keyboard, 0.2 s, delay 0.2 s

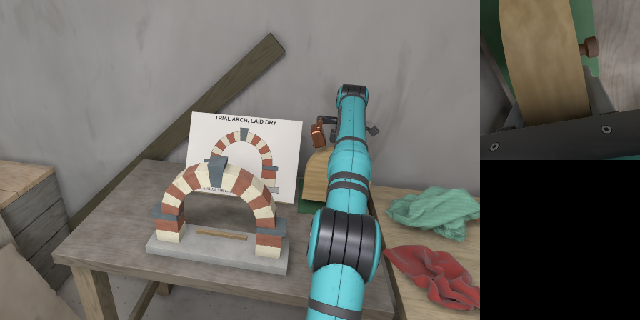R 349 519 954, 0 100 0, -19 0 -98, 44. Base. Camera 696, 1 48 88, 100 -2 0

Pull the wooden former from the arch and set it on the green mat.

> x10
